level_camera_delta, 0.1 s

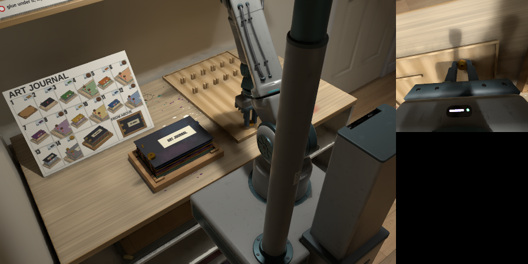R 147 830 991, 0 100 -1, -87 -1 -48, 22. Base. Camera 863, -4 66 75, 100 5 0

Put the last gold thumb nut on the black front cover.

R489486494500488501478 B500500500
